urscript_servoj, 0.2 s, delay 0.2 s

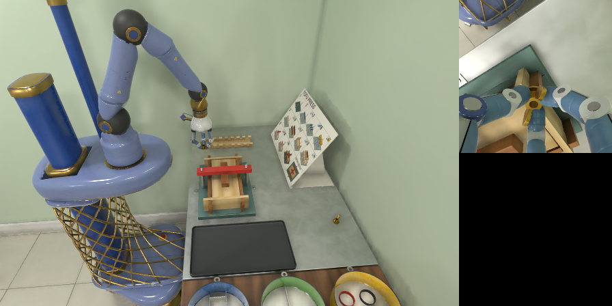R joints 18 19 38 134 -22 32 9, 367 92 136, 0 0 -100, 88 47 1, 10, tips 0 -14 147, 10 6 147, -11 7 147. Torso joints 575. Base. Camera 420 -879 817, 5 80 -60, 100 -8 -2
servoj([0.3092, 0.3358, 0.6587, 2.3447, -0.3866, 0.5554, 0.1619])
rq_move(237)
set_thumb([0.000, -0.014, 0.147])
set_index([0.010, 0.006, 0.147])
set_middle([-0.011, 0.007, 0.147])
set_torso([0.575])
set_base([0.000, 0.000, 0.0000])

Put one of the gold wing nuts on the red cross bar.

servoj([0.6843, 0.1941, 0.7034, 2.3874, -0.2143, 0.6099, -0.3395])
rq_move(255)
set_thumb([0.000, 0.003, 0.138])
set_index([-0.008, -0.004, 0.135])
set_middle([0.008, -0.007, 0.133])
set_base([0.000, 0.000, -0.0001])
